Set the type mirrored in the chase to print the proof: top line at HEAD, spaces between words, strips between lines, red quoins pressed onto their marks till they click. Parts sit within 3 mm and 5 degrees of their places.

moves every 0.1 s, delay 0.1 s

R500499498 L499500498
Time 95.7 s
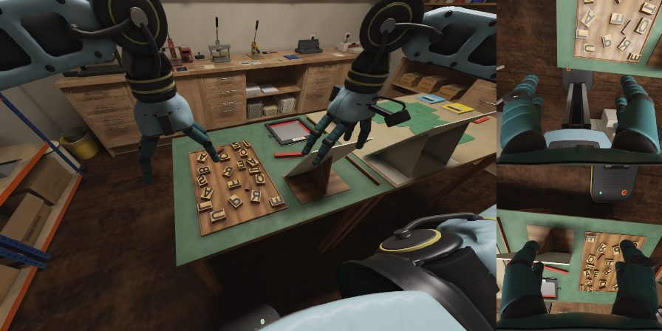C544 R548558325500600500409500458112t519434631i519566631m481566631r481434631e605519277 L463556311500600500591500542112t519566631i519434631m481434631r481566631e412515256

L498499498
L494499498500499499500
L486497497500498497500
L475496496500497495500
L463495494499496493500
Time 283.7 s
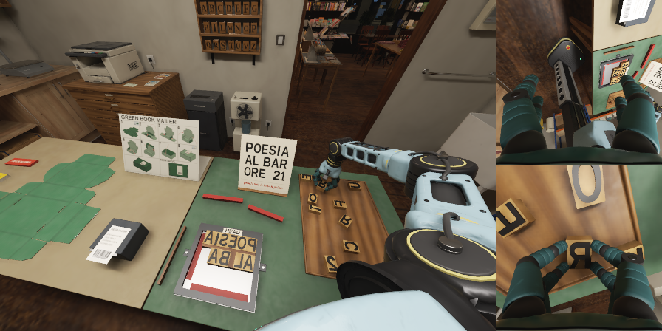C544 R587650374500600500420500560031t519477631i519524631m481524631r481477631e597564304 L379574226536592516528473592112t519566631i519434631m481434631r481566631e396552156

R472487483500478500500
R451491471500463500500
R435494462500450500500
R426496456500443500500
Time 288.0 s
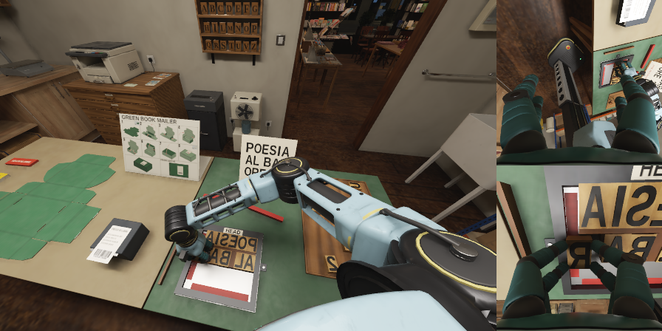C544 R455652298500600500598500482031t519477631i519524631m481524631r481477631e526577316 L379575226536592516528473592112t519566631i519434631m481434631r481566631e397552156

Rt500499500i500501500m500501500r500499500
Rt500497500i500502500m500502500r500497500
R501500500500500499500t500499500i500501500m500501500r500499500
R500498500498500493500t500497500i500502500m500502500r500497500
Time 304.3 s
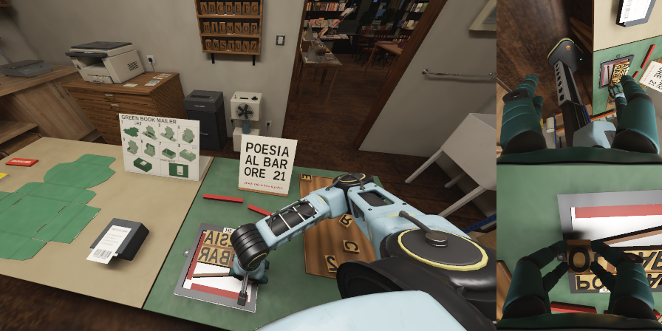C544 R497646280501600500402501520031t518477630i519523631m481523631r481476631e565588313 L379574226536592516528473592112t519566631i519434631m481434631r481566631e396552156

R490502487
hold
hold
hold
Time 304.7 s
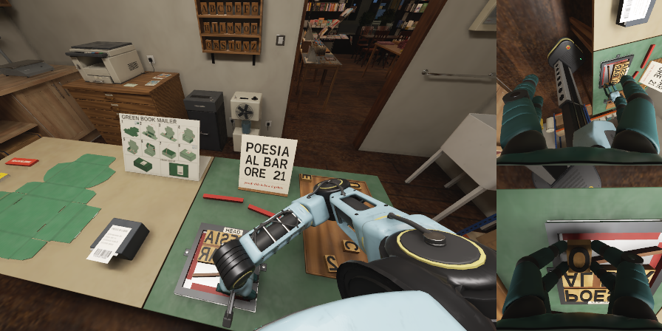C544 R490647274500600500402500517031t518477630i519523631m481523631r481476631e556592312 L379574226536592516528473592112t519566631i519434631m481434631r481566631e396552156

hold
hold
hold
R502500500
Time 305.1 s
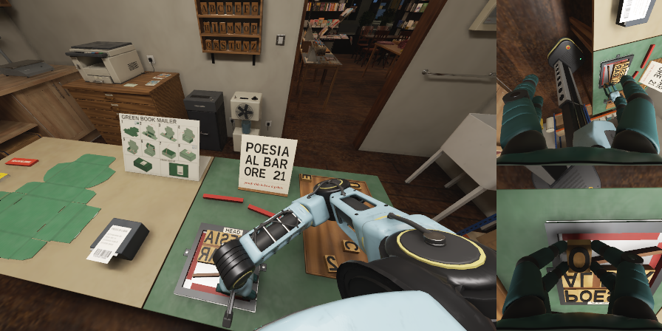C544 R490647273500600500402500517031t518477630i519523631m481523631r481476631e557592312 L379574226536592516528473592112t519566631i519434631m481434631r481566631e396552156

R503499500
hold
hold
hold
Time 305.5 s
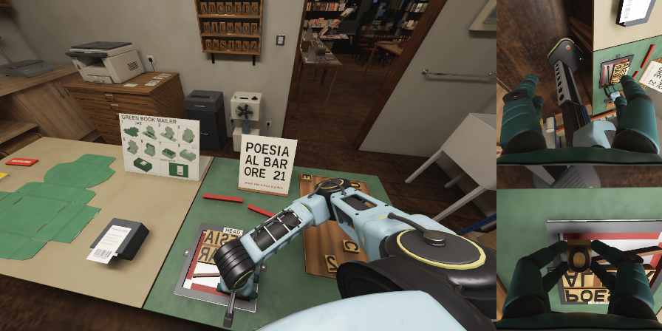C544 R491646274500600500402500517031t518477630i519523631m481523631r481476631e557592312 L379574226536592516528473592112t519566631i519434631m481434631r481566631e396552156

R501507499
R501515498
R501519498
R501518500501500500500
R502512503
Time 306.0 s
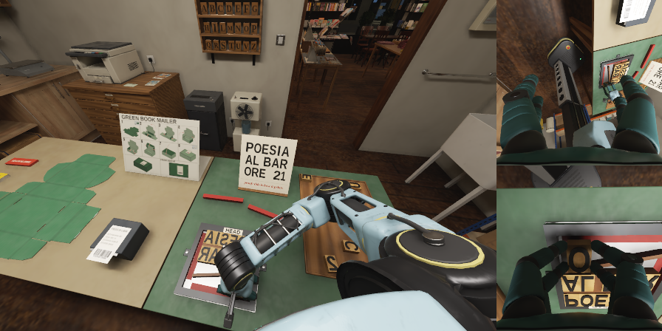C544 R491650273500600500402500517031t518477630i519523631m481523631r481476631e557593311 L379574226536592516528473592112t519566631i519434631m481434631r481566631e396552156

R503508506
R503503509
R503502509
R502500508
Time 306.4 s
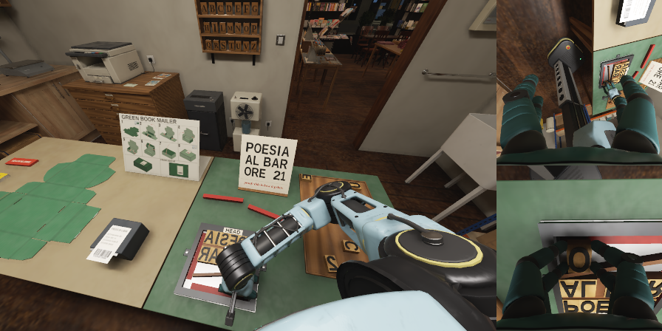C544 R491654275500600500402500517031t518477630i519523631m481523631r481476631e558593311 L379574226536592516528473592112t519566631i519434631m481434631r481566631e396552156

R502500505
R502500503
R502501501t500507499i500489497m500489497r500511497
R501501500t500502499i500496499m500496499r500504499
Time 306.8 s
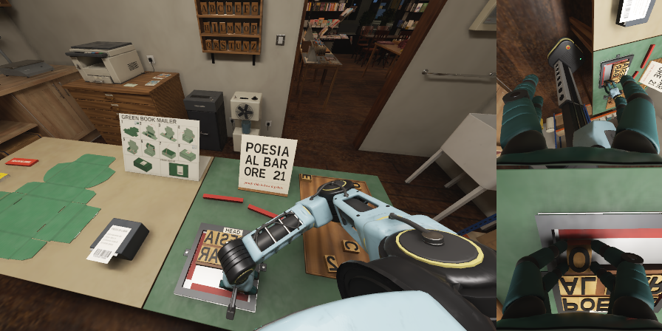C544 R491654277500600500402500517031t518477630i519523631m481523631r481476631e559592311 L379574226536592516528473592112t519566631i519434631m481434631r481566631e396552156

Rt500499500i500501500m500501500r500499500
Rt500498500i500503500m500502500r500498500
Ri500502500m500502500
Rr500499500
R501500500500500499500t500498500i500502500m500502500r500498500
R500498500498500491500i500502500m500502500
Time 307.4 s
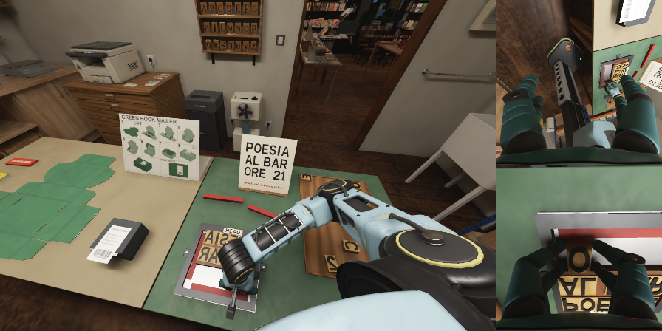C544 R491654277500600500402500517036t518474631i519526631m481526631r481474631e559593311 L379574226536592516528473592112t519566631i519434631m481434631r481566631e396552156

R499496500497500482500t500496500i500505500m500505500r500495500
R498493500496500477500t500496500
R499492499496500477500
R504494499497500483500
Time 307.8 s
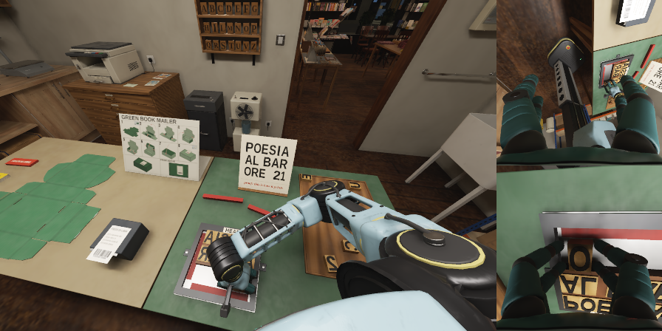C544 R491653277515599497403516517043t518471631i519530631m481530631r481470631e551593311 L379574226536592516528473592112t519566631i519434631m481434631r481566631e396552156

R510497498
R515499497
R516500497
R513500497
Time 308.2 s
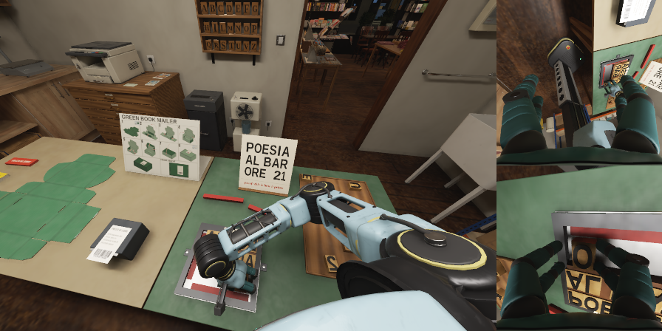C544 R494652277530595495406530517046t518469631i519531631m481531631r481469631e547594311 L379574226536592516528473592112t519566631i519434631m481434631r481566631e397552156

R509500498
hold
R503500499
hold
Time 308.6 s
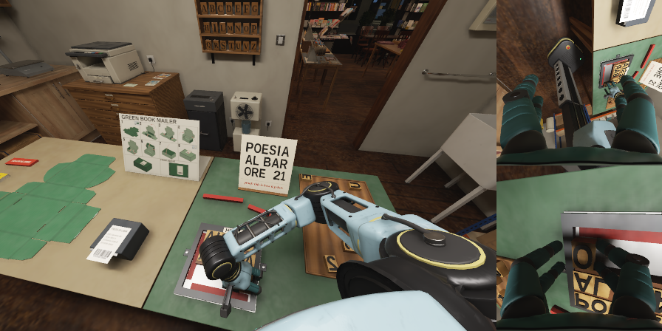C544 R497652276530595495406530517046t518469631i519531631m481531631r481469631e549594311 L379574226536592516528473592112t519566631i519434631m481434631r481566631e396552156

hold
hold
R499499500
R497497500500500501500
R497489501501500505500
